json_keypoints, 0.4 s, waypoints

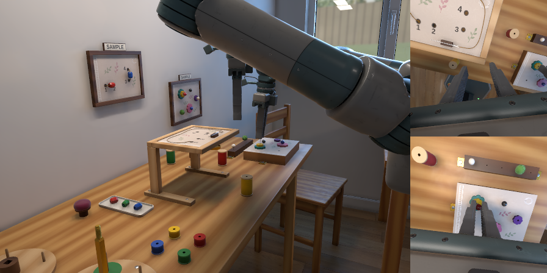R 609 -77 88, 10 3 -99, 29 -96 0, 12. L 524 159 213, 0 0 -100, 63 -77 0, 51. Base. Camera -62 858 380, 70 -67 -25, -70 -72 -3
{"right": {"points": [597.0, -81.2, 207.3, 604.4, -62.0, 88.0, 613.8, -92.9, 88.0]}, "left": {"points": [523.9, 158.7, 333.0, 546.0, 131.2, 213.0, 501.3, 185.9, 213.0]}, "base": [0.0, 0.0, 0.000]}

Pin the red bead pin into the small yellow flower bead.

{"right": {"points": [597.2, -80.4, 201.9, 606.4, -66.9, 82.6, 612.3, -86.2, 82.6]}, "left": {"points": [523.9, 158.6, 332.9, 546.1, 131.1, 213.0, 501.5, 185.9, 212.9]}, "base": [-0.2, 0.1, 0.000]}
